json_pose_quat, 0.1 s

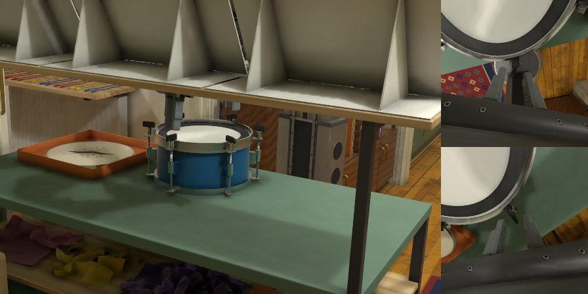R 616 36 1005, 14 2 -99, 34 94 6, 30. L 322 -7 1004, 0 0 -100, -32 -95 0, 30. Base. Camera 1733 1101 1386, -75 -61 -27, -64 77 3
{"right": {"position": [0.616, 0.036, 1.005], "rotation": [0.065, 0.177, 0.982, 0.021], "gripper": 0.030}, "left": {"position": [0.322, -0.007, 1.004], "rotation": [0.002, -0.987, 0.164, 0.001], "gripper": 0.030}, "base": [0.000, 0.000, 0.000]}

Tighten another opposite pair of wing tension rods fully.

{"right": {"position": [0.617, 0.036, 1.005], "rotation": [0.066, 0.176, 0.982, 0.023]}, "left": {"position": [0.323, -0.007, 1.004], "rotation": [0.000, -0.987, 0.163, 0.001]}}
